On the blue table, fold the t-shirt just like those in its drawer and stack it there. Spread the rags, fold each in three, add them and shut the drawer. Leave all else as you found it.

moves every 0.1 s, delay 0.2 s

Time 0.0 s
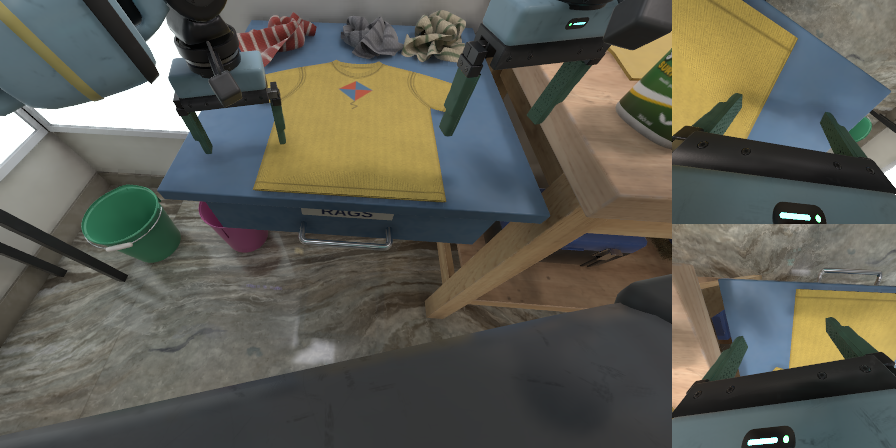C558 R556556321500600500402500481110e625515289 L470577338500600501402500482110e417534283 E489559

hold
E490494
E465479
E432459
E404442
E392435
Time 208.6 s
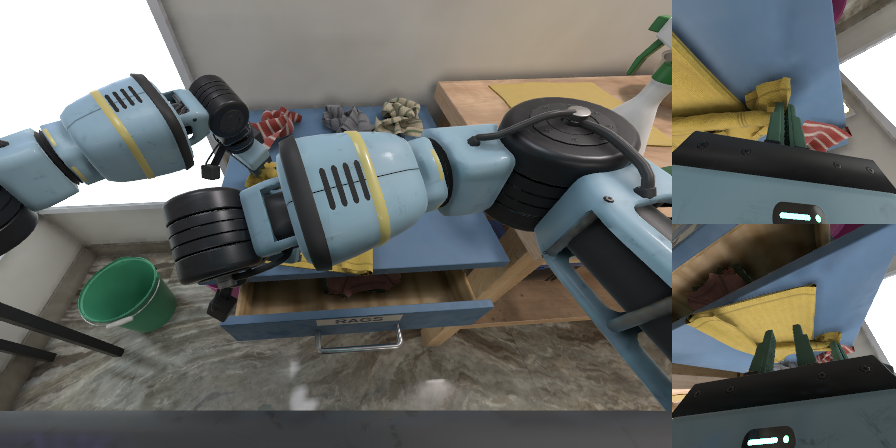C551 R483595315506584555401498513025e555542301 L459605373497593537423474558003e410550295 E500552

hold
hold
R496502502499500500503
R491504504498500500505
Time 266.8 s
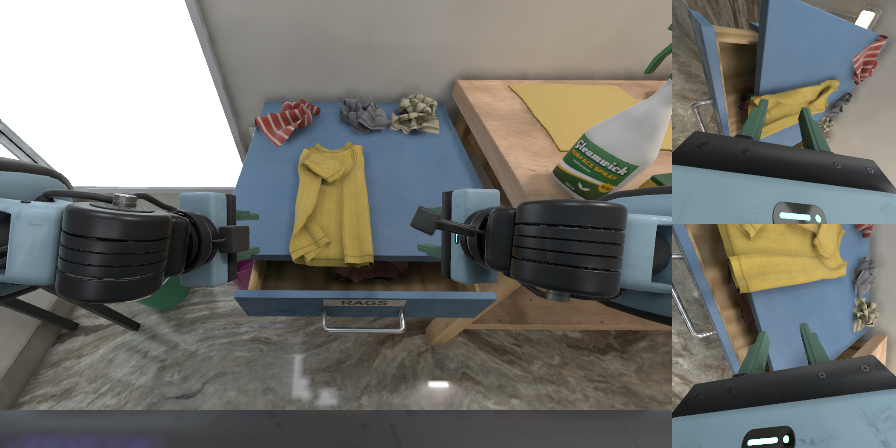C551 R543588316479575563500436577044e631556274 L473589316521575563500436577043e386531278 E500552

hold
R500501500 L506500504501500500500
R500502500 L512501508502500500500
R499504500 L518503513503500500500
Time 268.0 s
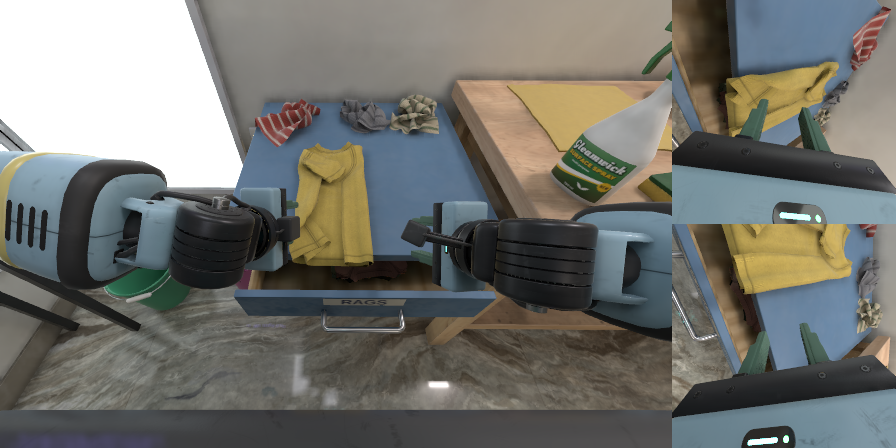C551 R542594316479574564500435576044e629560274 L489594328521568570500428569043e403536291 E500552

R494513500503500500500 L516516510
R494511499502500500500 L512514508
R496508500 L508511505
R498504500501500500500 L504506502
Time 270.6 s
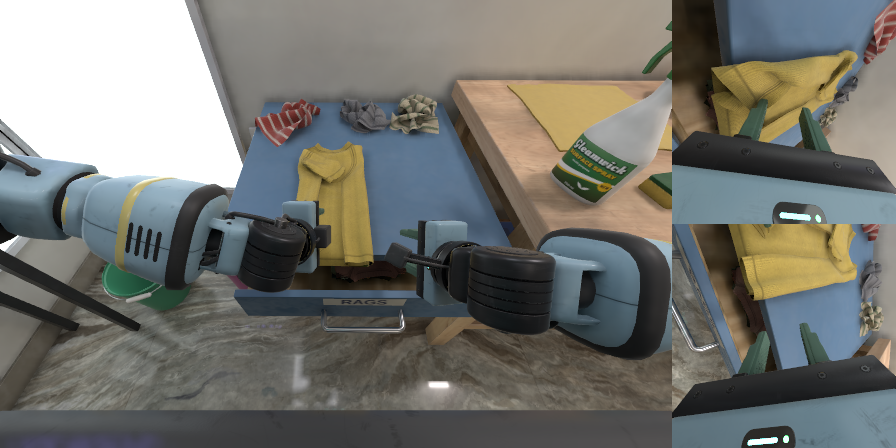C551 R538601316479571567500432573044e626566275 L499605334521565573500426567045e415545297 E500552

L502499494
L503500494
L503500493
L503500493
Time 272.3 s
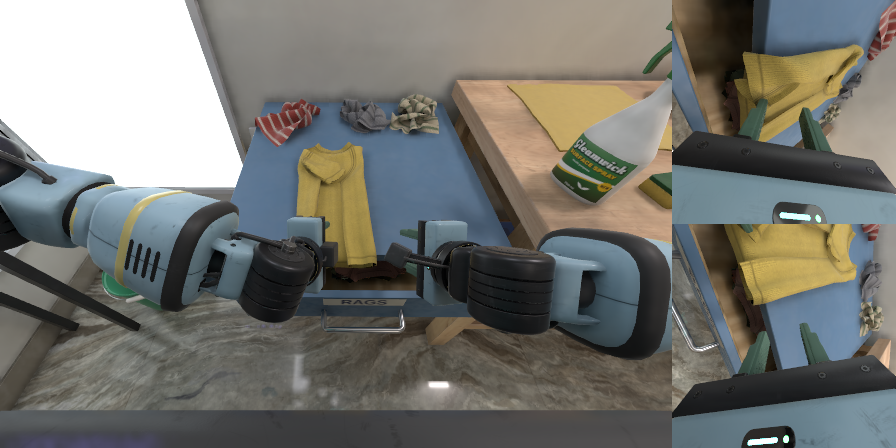C551 R538601316479571567500432573044e626566275 L502605325521565573500426567045e418547298 E500552

R494507496502499501500 L496495490500502498500e493494498
R492509496503499501500 L495496488500502498500e490497497
R489510496 L493499486500503497500e487500495
R487508497 L492501486500504496500e484502493
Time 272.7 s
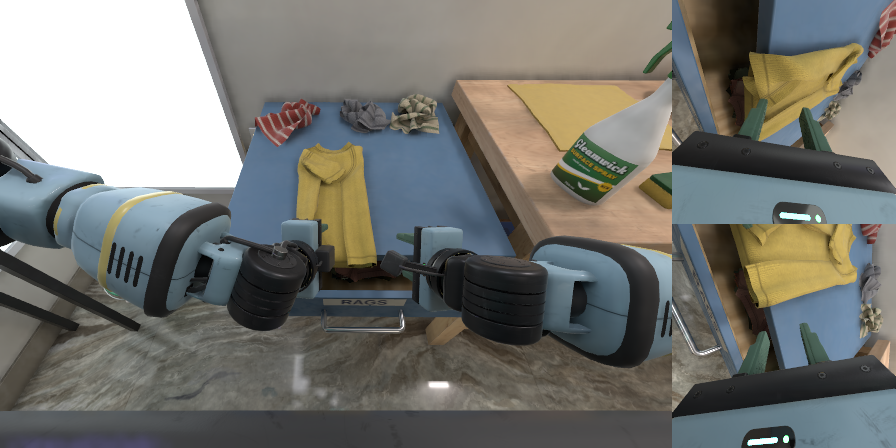C551 R536604315478569569500430571044e625569275 L500603321524565572500426567045e415545297 E500552

R487507497 L491504487500504497500e483506492
R487507497 L492506487500504497500e483507492
R487508497 L493507491500503497500
R487508498 L494508495500502498500
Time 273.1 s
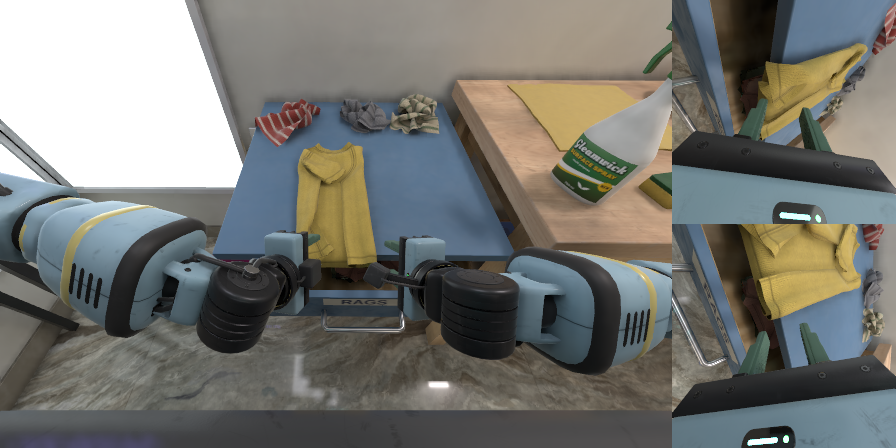C551 R531607313478569569500429571044e621572278 L497604316531564571500426567045e409547295 E500552

R487508500 L495510498
R487509500e487497510 L496512499
R488509501e488489514 L497512500
R490507503e490488513 L497511500
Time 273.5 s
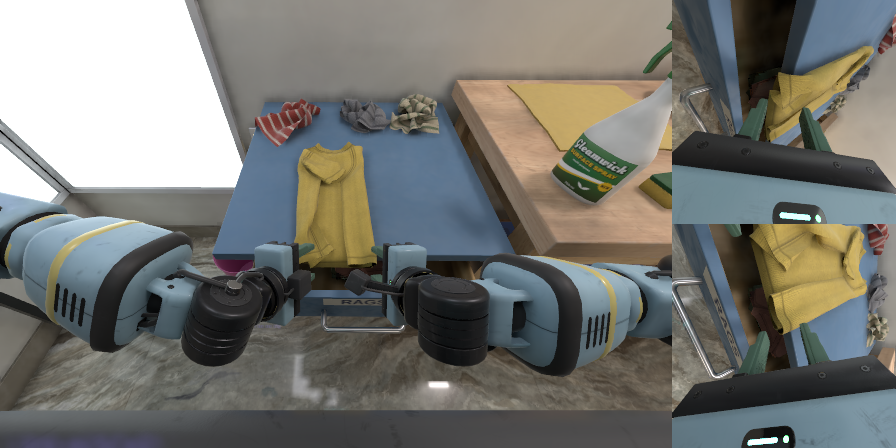C551 R525611313478569569500429571044e613575282 L495609314534563570500426567045e404551292 E500552

R493506504e494493508 L497508501
R496503505 L499504503
R498502507 L500503505
R499501508 L500502506
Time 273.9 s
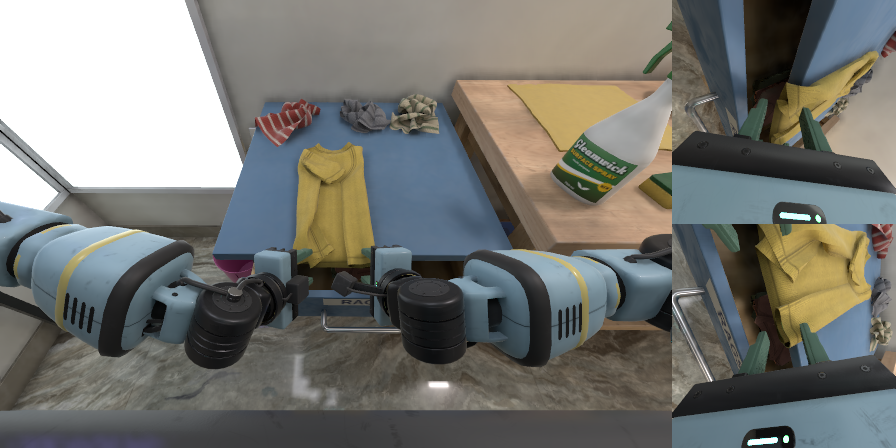C551 R521613315478569569500429571044e610572285 L494612315534563570500426567045e404553291 E500552

R500501509 L499501509
R500501509 L500501510
R501500508 L501500508
R501500506 L501500506
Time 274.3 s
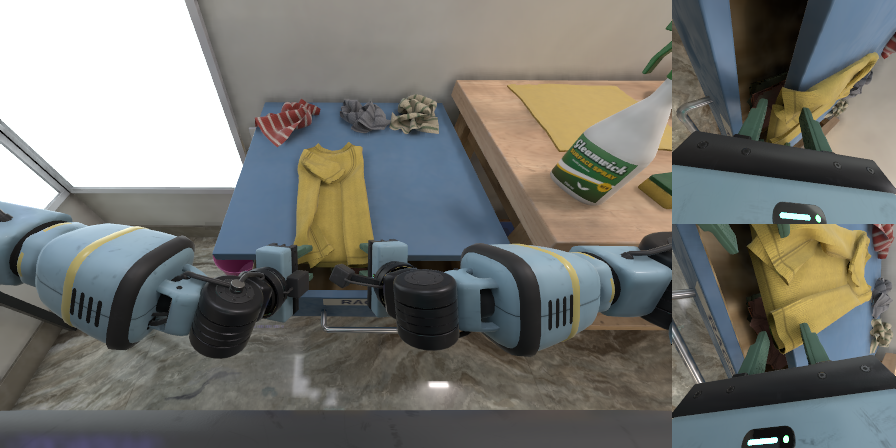C551 R521614318478569569500429571044e610572286 L493613318534563570500426567045e403553291 E500552

R501500504
L500500501500500499497
hold
hold
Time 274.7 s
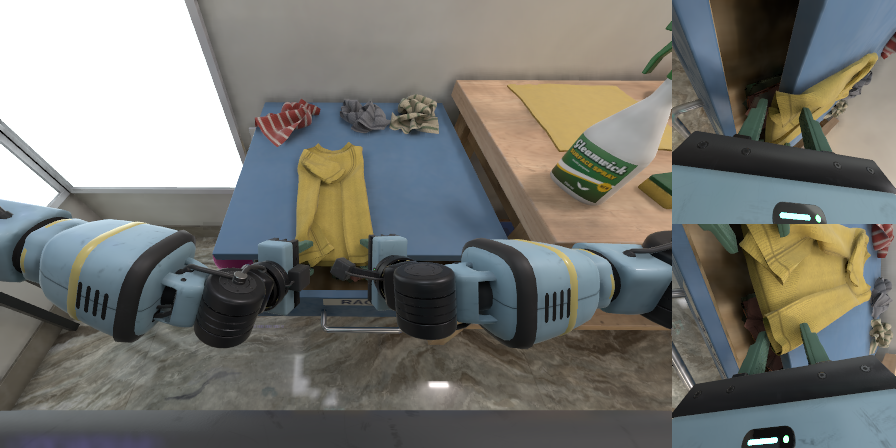C551 R522614320478569569500429571044e610571286 L494613320534563570500426567044e403552291 E500552

hold
L500500500
hold
L500500500500500500503
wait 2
L500500500500500500497
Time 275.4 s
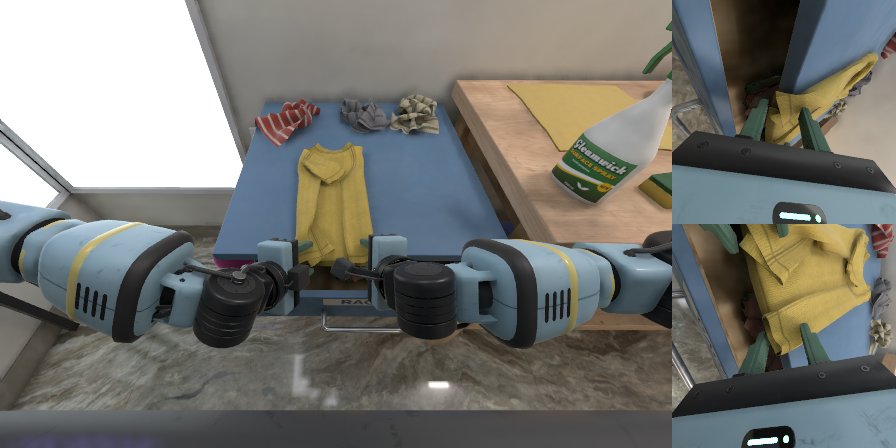C551 R521614320478569569500429571044e610571286 L494613320534563570500426567045e403552291 E500552

R500500500500500501490 L500499500500500500490
R500499500500500501490 L500499501
R500498500500500500490 L500498501500500500490
R500498500500500500493 L500498501500500500490
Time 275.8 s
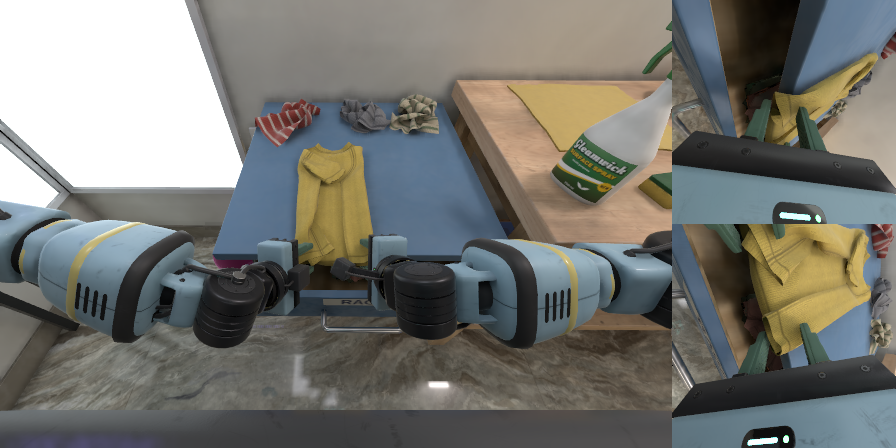C551 R521614320478569569500429571040e611571285 L494613320534563570500426567035e403552291 E500552

R500498500500500500490 L500497501500500500494
L500497501
R500498500500500500490 L500498501500500500491
R500498500500500500490 L500498501
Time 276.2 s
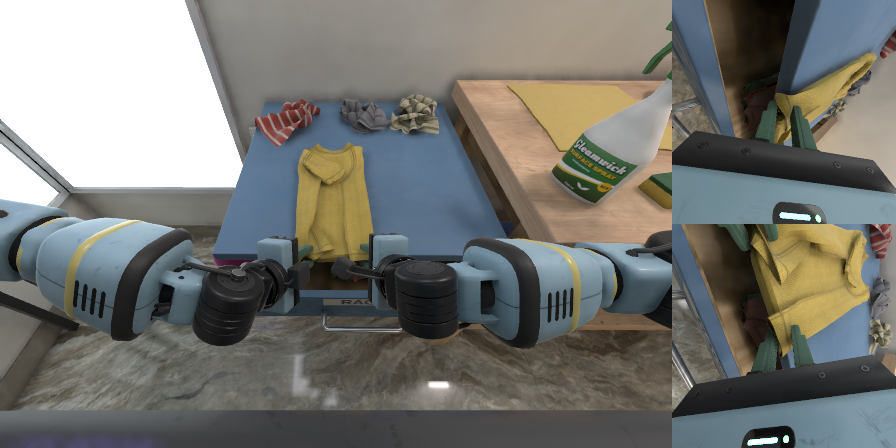C551 R522613320478569569500429571020e611571285 L494612320534563570500426567019e403551291 E500552

R500498500500500500495 L500498502500500500495
R500498500500500500495 L500497502500500500495
R500500500
hold
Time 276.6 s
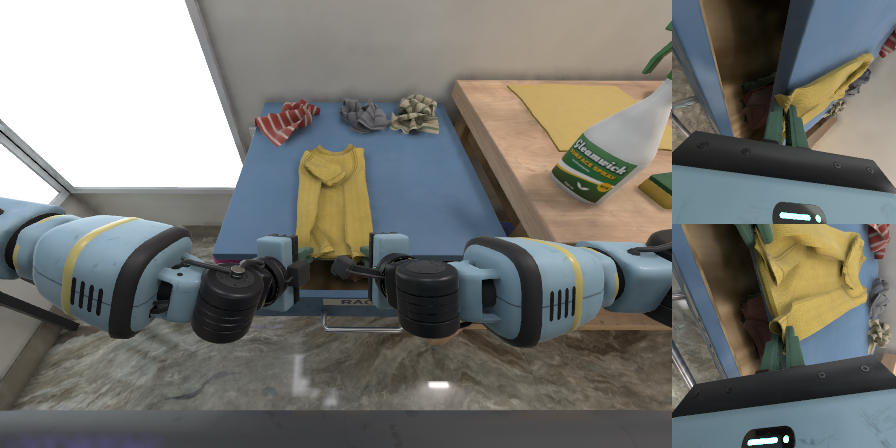C551 R521612320477569569501429570006e611570286 L494611321535563570500426567005e403551291 E500552

hold
R500500500500500500490 L500500500500500500490
hold
R500501500
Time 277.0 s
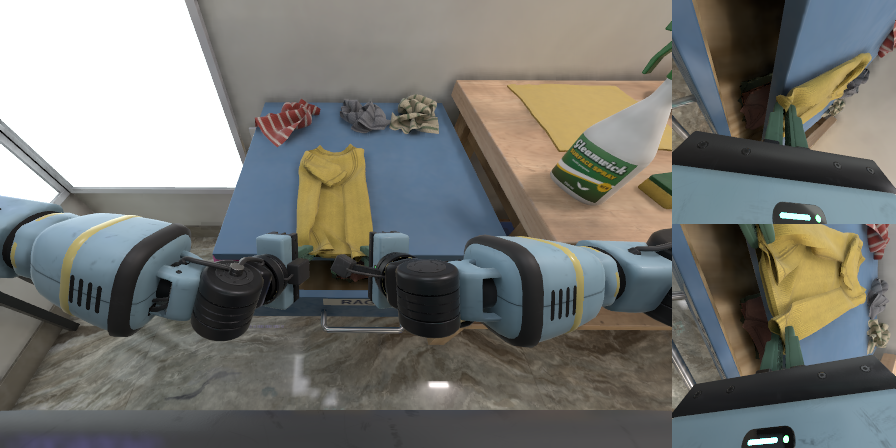C551 R521612320477569569500429571006e611570286 L494610321534563570500426567005e403551291 E500552

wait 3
R500498497497500500500 L500497497497500501500
R500494494495500500500 L499494494494500501500
R500489492493500500500 L499490491492500500500e497482500
R499486490492500500500 L499488488490500500500
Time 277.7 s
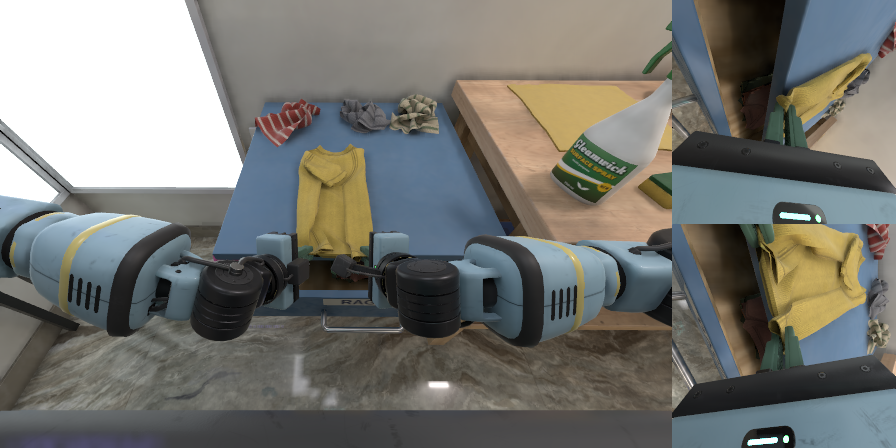C551 R521611320477569568500430571005e611570286 L494610320534564569500427568004e403550291 E500552

R499486488491500500500 L499487486489500500500
R500486488491500500500 L499487487489500500500
R499486488492500500500 L499486487490500500500
R499486488492500500500 L499487486490501500500
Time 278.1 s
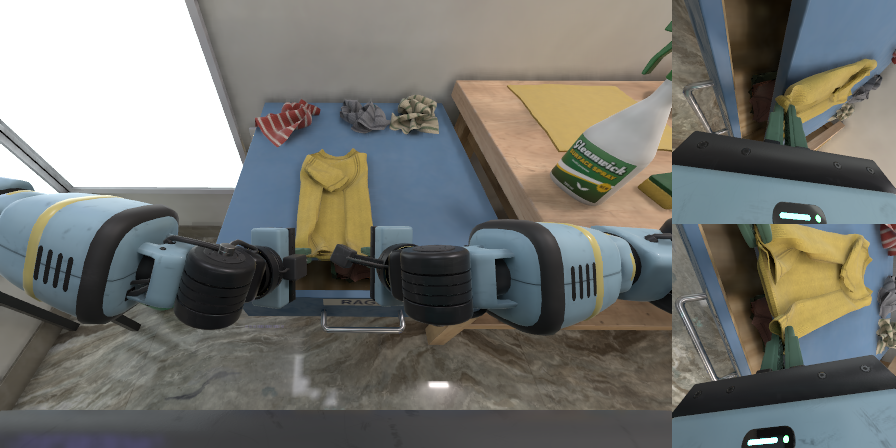C551 R521606315477578559500440580005e610565288 L493605315534574558500438578004e401541290 E500552

R499487487492500500500 L499487486491500500500
R500487487493500500500 L499487487492500500500
R500486487493500500500 L500487487493500500500
R499486487493500500500e497488505 L500487487494500500500
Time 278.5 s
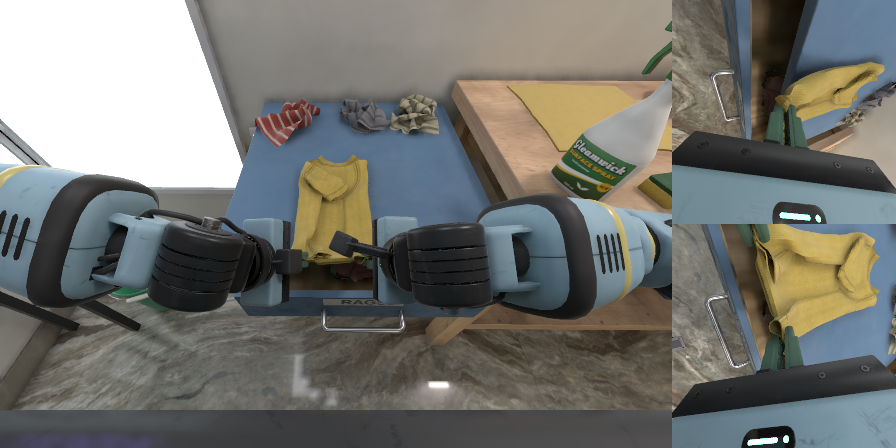C551 R521600310477583550500448586005e610562289 L493600310534580549500448585004e400536289 E500552

R499487487494500500500e498493504 L499487487494500500500e499484497
R499487486494500500500e497491504 L499487486493500500500
R500487485493500500500 L500487485493500500500
R500487485493500500500 L500487486493500500500
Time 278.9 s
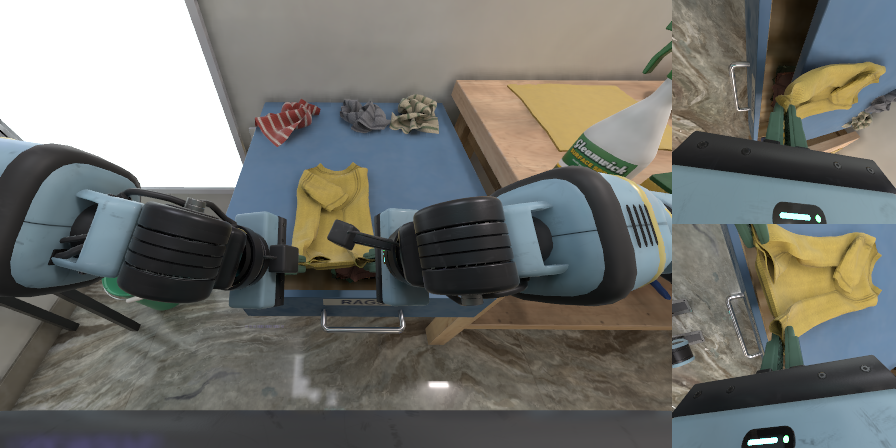C551 R521594304477588542500456590005e609558291 L493594304534584541500456590004e399530288 E500552

R499488485493500500500 L499487486493500500500
R499489486493500499500 L499488486493500500500
R499491489495500499500 L500490489495500500500
R499493492496500500500 L500494492497500500500
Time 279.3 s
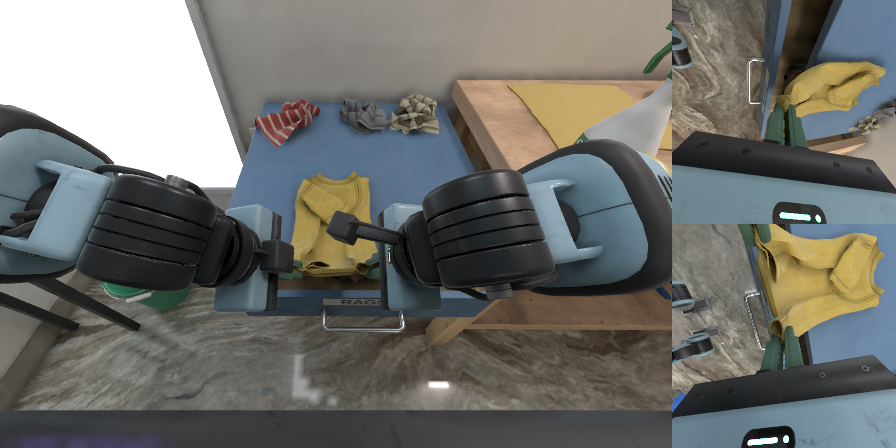C551 R521589298477591534500465594005e607555292 L492588298534588532500466594004e398525286 E500552

L500497496498501500500
hold
R500500500
hold
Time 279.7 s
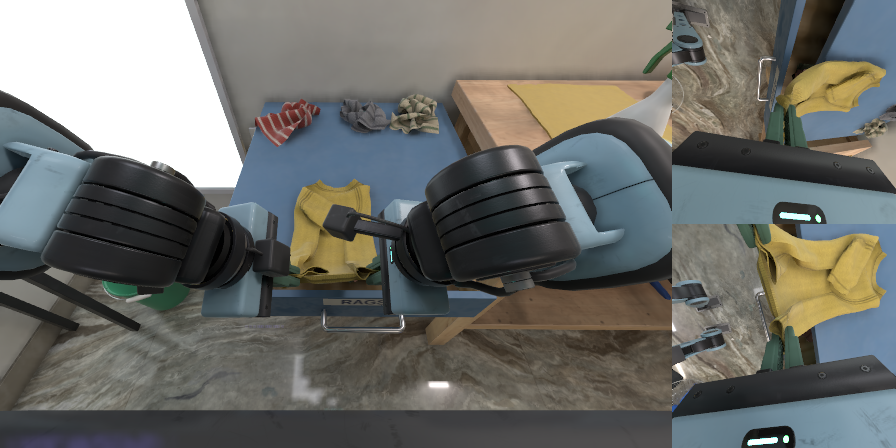C551 R520586294478593528500471596005e606553293 L492585294535590527501471596004e397523285 E500552

hold
R500500490496500500500 L500500490496500500500
R500500480492500500500 L500500480492500500500
R500499475488500500500 L500499475488500500500
R500498477485500500500 L500498477486500500500
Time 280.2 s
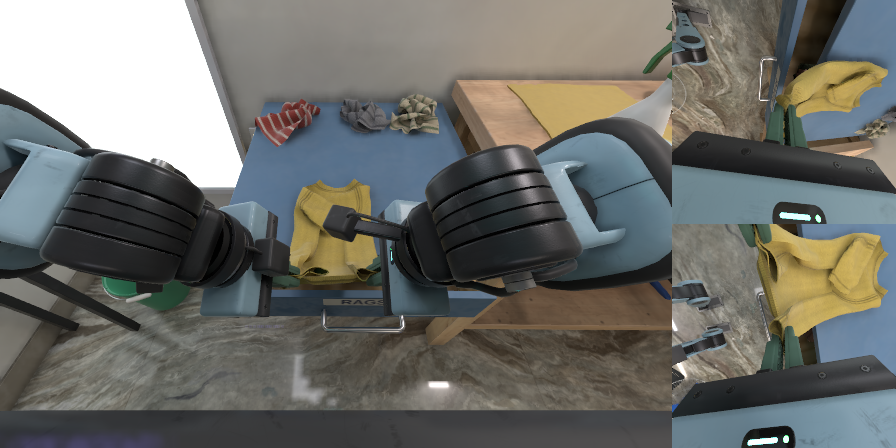C551 R520586291478594525500474597005e605553293 L492585291535591524501474597004e397523285 E500552

R500495489488500500500 L500495489488500500500
R500491502492500500500 L500491502492500500500e499494497
R500486514495500500500 L500486514495500500500e499493497
R500483520496500500500 L500482521496500500500
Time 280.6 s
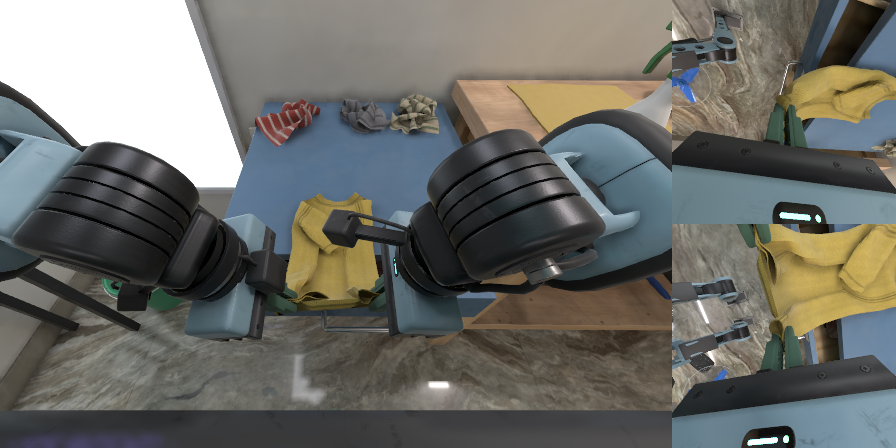C551 R520584285478597509500491600005e605553293 L492583285534594508500491600004e397522285 E500552

R500483523496500500500 L500483523496500500500
R500485522496500500500 L500486522496500500500
R500487522496500500500 L501487522496500500500
R500488522496500500500 L500489522496500500500
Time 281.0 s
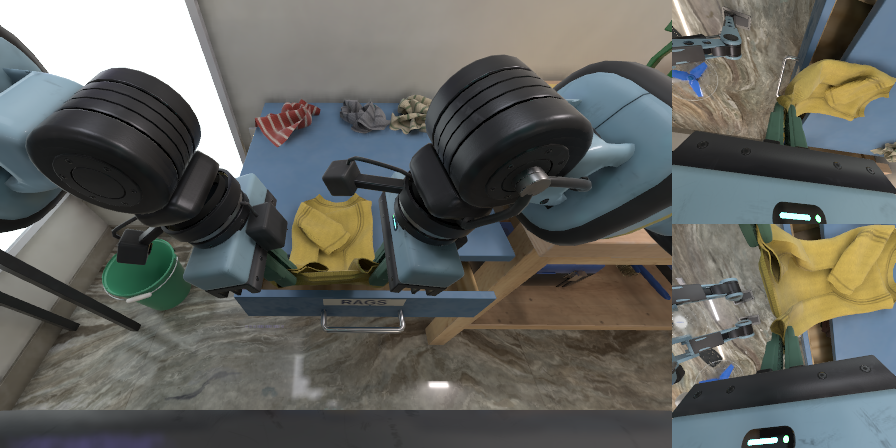C551 R520578292478597503500497600005e605551294 L492578292534594503500497600004e396521284 E500552

R500490523496500500500 L500490523496500500500
R500492523496500500500 L500492523496500500500
R500495523496500500500 L500495523496500500500e508500505
R500497523496500500500 L500497523495500500500e510500506
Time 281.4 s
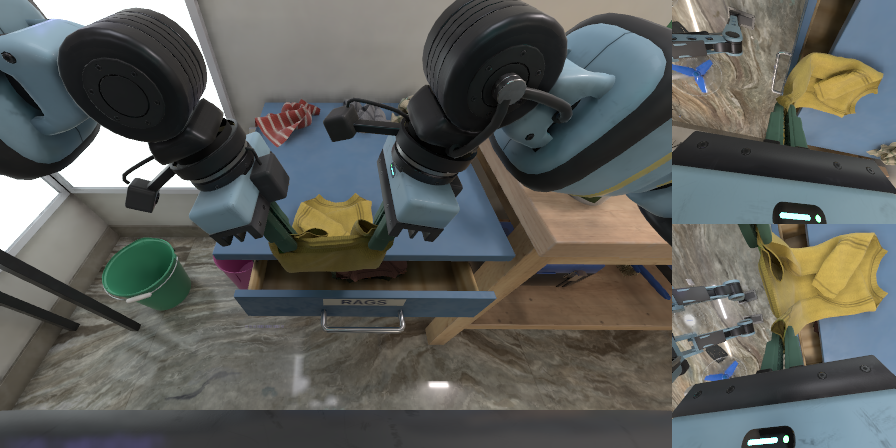C551 R520573303478597496500504600005e603548295 L492572303534594496501503600004e399522286 E500552

R500499523495501500500 L500499524495500501500
R500501524495501500500e493495503 L500501524495499500500
R500502524495500500500e496490502 L500503524495499500500
R500502524495500500500e493489503 L500503524495500500500
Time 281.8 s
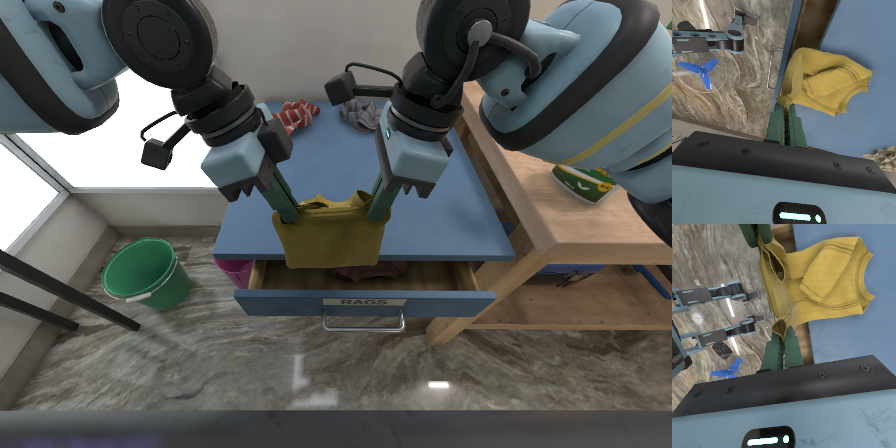C551 R520571311478597490500510600005e600548296 L492570312534594490501510600004e402522288 E500552

R501504523495500500500e492494503 L500504523495500500500
R501505523495500500500 L500505523495500500500
R500508522495500500500 L501509522495500500500
R500511521495500500500 L501512521495500500500
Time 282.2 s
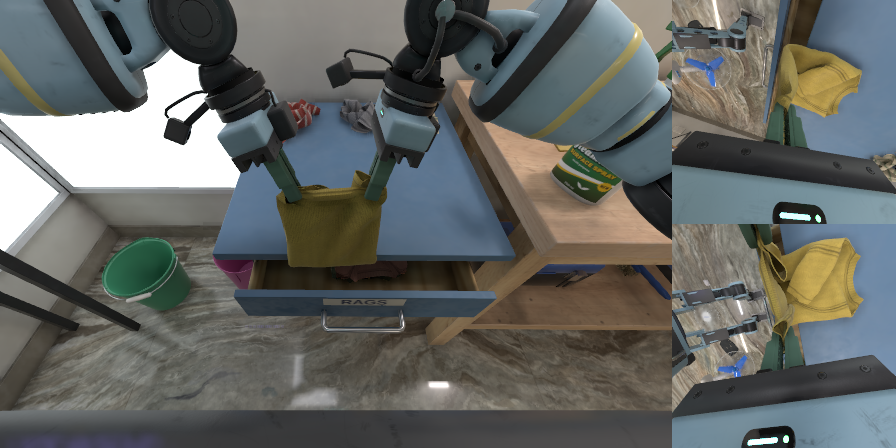C551 R520572322478596483500518598005e597544297 L492572322534592483500518598004e407525292 E500552

R501514520495500500500 L500513520495500500500
R501515519495500500500 L500514519495500500500
R500516518495500500500 L501516518495500500500
R500517517495500500500 L500517517496500501500
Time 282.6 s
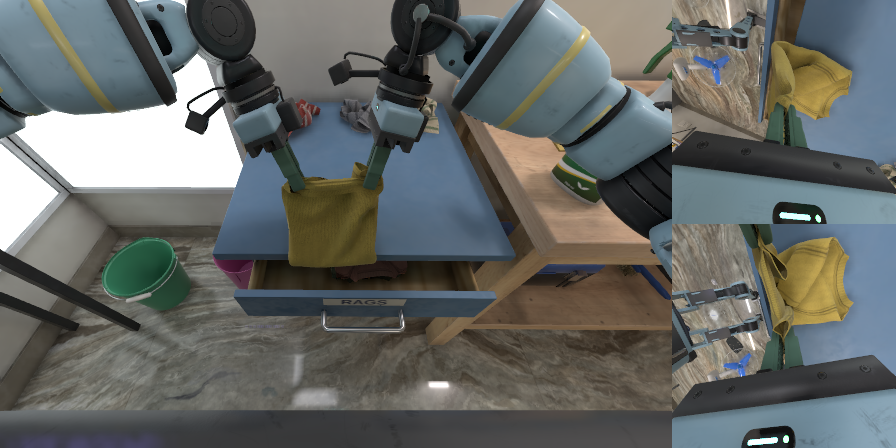C551 R521578332478594474500526596005e590546299 L492577332534590475501526596004e416531296 E500552

R500518516496500500500 L500518516496500501500e518508506
R500519515496500500500 L500519515496500500500
R500520514496501500500 L500521514495500500500
R500521513495501500500 L500522513495500500500
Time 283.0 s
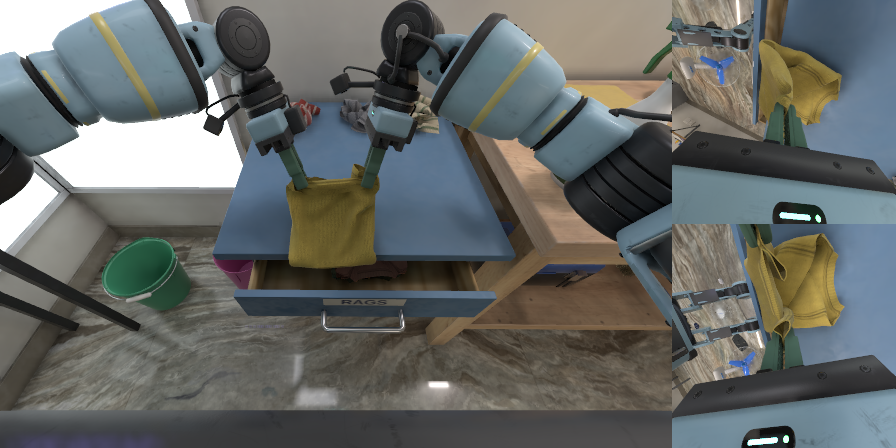C551 R521585339477592468500533594005e583548301 L493584339534589469501533594004e424536299 E500552

R500521512495500500500 L500521512496499500500
R500521510496500500500 L500520510496499500500
R500517507497500500500 L500517508497500500500
R500512505 L500512505
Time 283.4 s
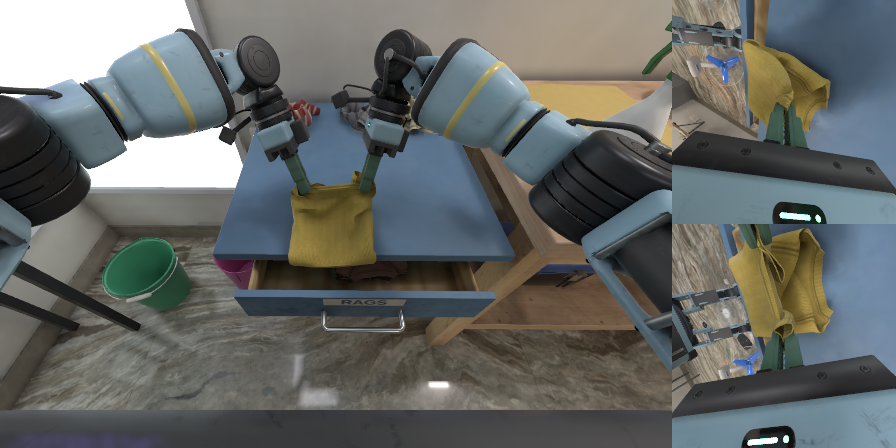C551 R521593344477589462500539592005e576550301 L493592344534586463500539592004e430541301 E500552

L500506502499500501500
hold
R500500500 L500500500500500500500
R500500500499500500500
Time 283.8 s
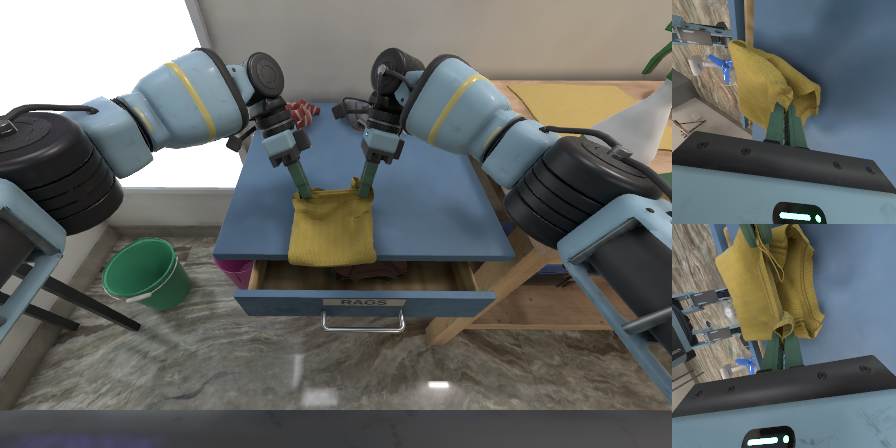C551 R521599347477588459500542591005e571552301 L493598347534585460500542591004e436545302 E500552

R500500500
hold
hold
R500502501 L500502500499500500500
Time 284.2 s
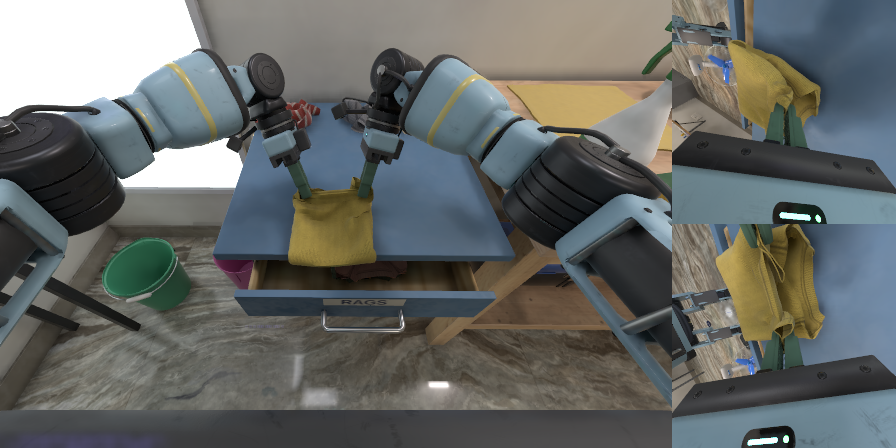C551 R521599347477588459500542591005e570552301 L493598347534585460500542591004e436545302 E500552

R500505502499500500500 L500505501
R500508502 L501508502499500500500
R500510503498500499500 L500510503499500500500
R500511503 L500511503498500500500
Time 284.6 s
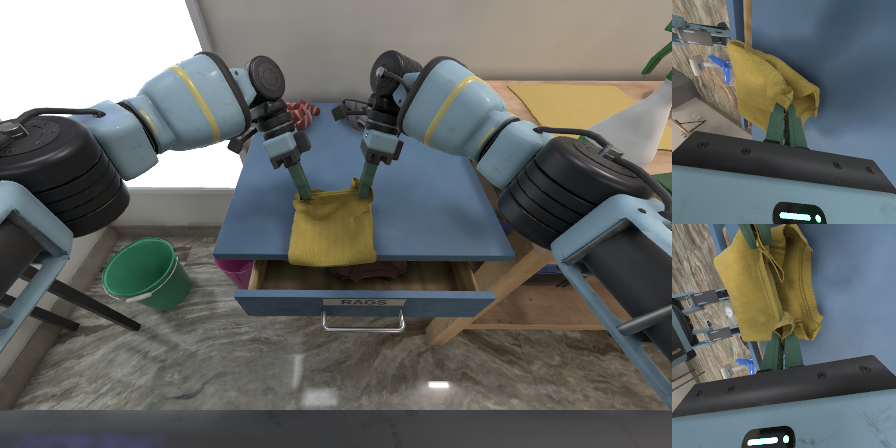C551 R521600347477588458500543590005e568552301 L493600347534585460500543590004e437547302 E500552

R500510503499500500500 L500511503498500500500
R500508502499500500500 L500508502
R500506501 L500505502
hold
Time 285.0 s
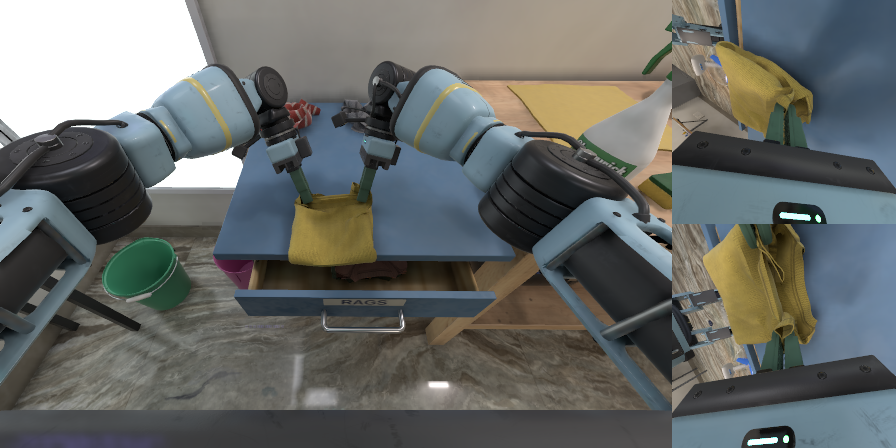C551 R521604348477587457500545589005e563552301 L493604348534584458500545589004e441549302 E500552

L500501500499500500500
hold
hold
hold
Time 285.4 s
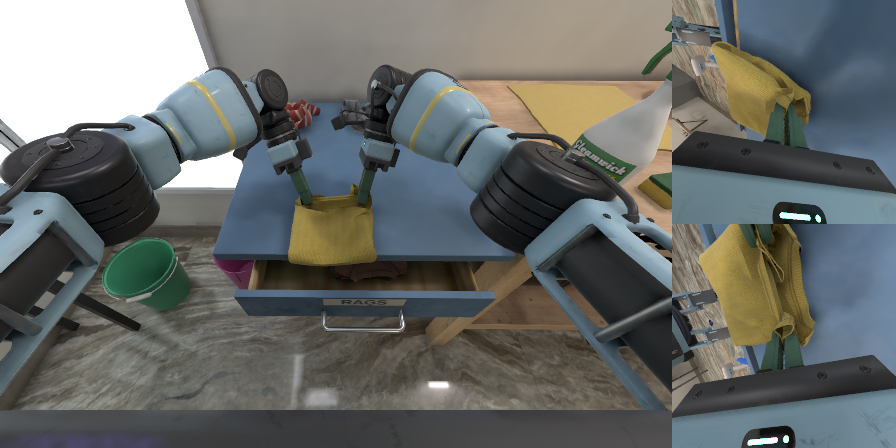C551 R521605349478587456500545589005e560552301 L493605349534584457500545589004e443550302 E500552

R500500500499500500510 L500500500500500500511
hold
hold
hold
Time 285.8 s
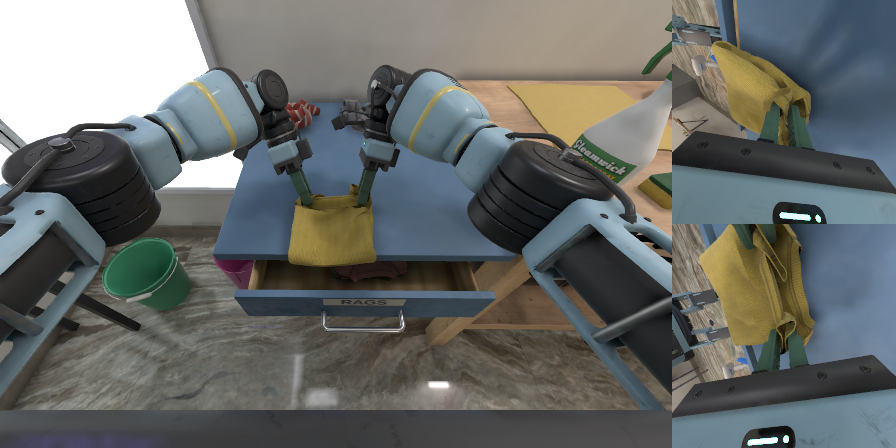C551 R521605349478587456500546589015e559552301 L493605349534584457500545589015e443550302 E500552

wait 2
R500500502502500500500 L500500502502500500500
R500500505504500500500 L500500504504500500500
R500499507505500500500 L500499507505500500500
R499499509506500500500 L500499510506500500500
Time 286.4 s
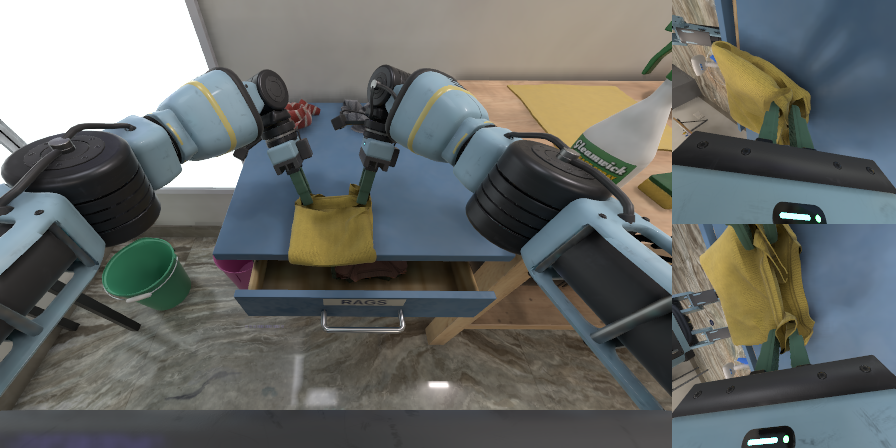C551 R521605349478588457500544590015e561552301 L493605349534584459500544590015e442550302 E500552

R500499512508500500500 L500499513508500500500
R501499514510500500500 L500499513510500500500e493492502
R500499513510500500500 L500498513510500500500
R500498510510500500500 L499498510510500500500
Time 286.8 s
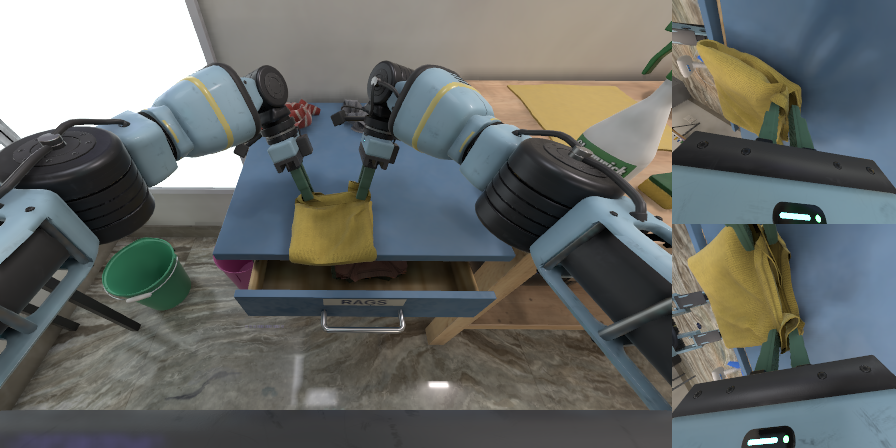C551 R521605354478591466500535594015e564551301 L493604354534588467501534594015e441548302 E500552

R500494507510500500500 L499494507509500500500
R500489504509500501500 L499489504509500500500
R500482501508500501500 L501482500509499500500
R500478499508500500500 L500478498508500500500
